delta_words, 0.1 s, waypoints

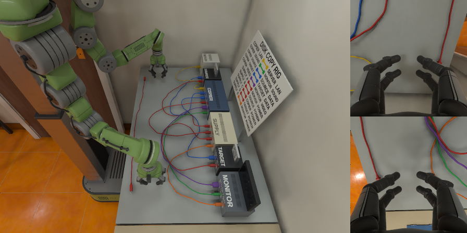R -79 815 322, 0 100 4, 100 0 1, 34, tips 18 -25 147, 18 25 147, -18 25 147, -18 -25 147. L -88 814 1020, 0 100 -3, -100 0 -2, 34, tips 18 25 146, 18 -25 147, -18 -25 147, -18 25 146. Base. Camera 1677, 2 77 63, 100 -2 0

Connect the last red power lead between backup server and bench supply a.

R left 2 tipaway 0 open 1t500500500i500500500m500500500r500500500 L left 2 up 2 tipaway 0 close 1t500500500i500500500m500500500r500499500 B422500499
